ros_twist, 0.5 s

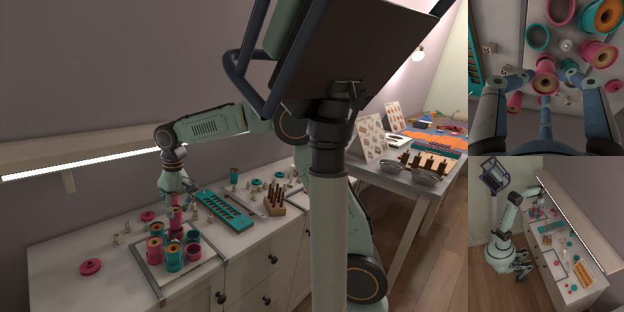R 444 230 117, 1 0 -100, 28 96 0, 39, tips 0 -28 146, 23 14 146, -23 13 146. Base. Camera -148 510 573, 70 -61 -38, -64 -76 5

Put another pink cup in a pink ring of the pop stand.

twist: {linear: {x: 0.001, y: 0.002, z: -0.039}, angular: {x: -0.02, y: 0.01, z: 0.00}}
gripper: {position: 0.023}
thumb: {thumb_x: 0.000, thumb_y: 0.000, thumb_z: 0.000}
index: {index_x: 0.000, index_y: 0.000, index_z: 0.000}
middle: {middle_x: 0.000, middle_y: 0.000, middle_z: 0.000}
cmd_vel: {linear: {x: 0.000, y: 0.000}, angular: {z: 0.000}}
